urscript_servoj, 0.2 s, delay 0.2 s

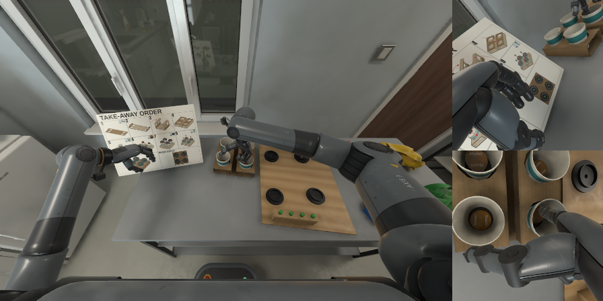R joints 63 39 -68 94 79 -92 114, 524 -34 112, -51 42 -75, 43 -63 -65, 61, tips 83 15 105, 34 145 95, 6 40 64, -13 38 59. L joints -5 37 14 114 72 -72 -32, 508 342 134, 13 -21 -97, -77 60 -23, 44, tips 17 -17 124, 26 -77 124, 6 -77 124, -15 -77 121. Torso joints 741. Base. Head 0 49. Camera 129 1 653, 66 0 -75, 0 -100 0
servoj([1.0916, 0.6782, -1.1836, 1.6421, 1.3759, -1.6032, 1.9909]) # right
rq_move(93) # right
set_thumb([0.083, 0.015, 0.105]) # right
set_index([0.034, 0.145, 0.095]) # right
set_middle([0.006, 0.040, 0.064]) # right
set_ring([-0.013, 0.038, 0.059]) # right
servoj([-0.0885, 0.6509, 0.2398, 1.9935, 1.2622, -1.2571, -0.5612]) # left
rq_move(139) # left
set_thumb([0.017, -0.017, 0.124]) # left
set_index([0.026, -0.077, 0.124]) # left
set_middle([0.006, -0.077, 0.124]) # left
set_ring([-0.015, -0.077, 0.121]) # left
set_torso([0.741])
set_base([0.000, 0.000, 0.0000])
set_head([0.0008, 0.8493])

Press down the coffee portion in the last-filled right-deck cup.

servoj([1.0597, 0.6541, -1.2113, 1.6057, 1.3341, -1.5587, 1.9770]) # right
set_index([0.033, 0.146, 0.093]) # right
set_middle([0.006, 0.040, 0.065]) # right
set_index([0.027, -0.077, 0.124]) # left
set_head([-0.0006, 0.8497])
